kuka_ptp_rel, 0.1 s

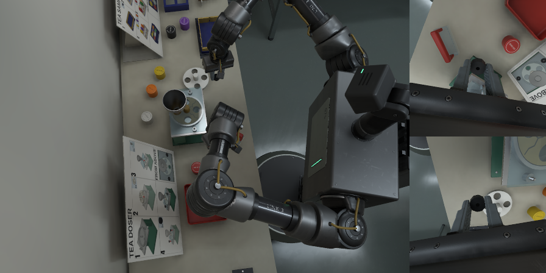R joints 120 38 -125 114 -62 14 -134, 494 -273 991, 3 6 -100, 89 45 6, 26. L joints 108 2 -103 107 -70 11 147, 447 -1 989, 3 -6 -100, 74 67 -1, 26. Torso joints 733. Camera 411 365 2114, 7 -32 -95, -98 -18 -2

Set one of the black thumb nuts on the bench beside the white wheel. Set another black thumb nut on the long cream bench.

R: PTP_REL {A1 -2.32, A2 0.94, A3 -0.32, A4 1.09, A5 0.61, A6 -3.19, A7 2.59}
R: GRIP(13.9)
L: PTP_REL {A1 -1.94, A2 0.33, A3 -1.37, A4 1.23, A5 1.28, A6 -2.48, A7 -5.25}
L: GRIP(13.7)
